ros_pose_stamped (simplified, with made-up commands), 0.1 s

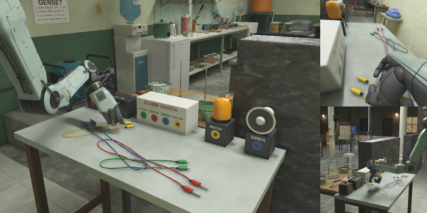R 570 68 39, 42 -13 -90, -54 -84 -13, 11, tips 22 35 129, 24 78 131, 8 52 90, -13 48 80. Base. Camera -248 -730 524, 76 54 -35, 58 -82 0
pose: {position: {x: 0.5703, y: 0.0676, z: 0.0385}, orientation: {x: 0.931, y: -0.287, z: 0.225, w: 0.002}}
gripper: {position: 0.0113}
thumb: {thumb_x: 0.0224, thumb_y: 0.0350, thumb_z: 0.1288}
index: {index_x: 0.0236, index_y: 0.0784, index_z: 0.1307}
middle: {middle_x: 0.0079, middle_y: 0.0523, middle_z: 0.0900}
ring: {ring_x: -0.0133, ring_y: 0.0485, ring_z: 0.0803}
base: {forward: 0.0000, left: 0.0000, turn_left: 0.000}

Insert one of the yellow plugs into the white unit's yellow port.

pose: {position: {x: 0.5731, y: 0.0642, z: 0.0361}, orientation: {x: 0.931, y: -0.293, z: 0.219, w: -0.002}}
gripper: {position: 0.0112}
index: {index_x: 0.0238, index_y: 0.0782, index_z: 0.1301}
middle: {middle_x: 0.0079, middle_y: 0.0523, middle_z: 0.0901}
ring: {ring_x: -0.0133, ring_y: 0.0485, ring_z: 0.0804}
base: {forward: 0.0001, left: 0.0000, turn_left: 0.000}
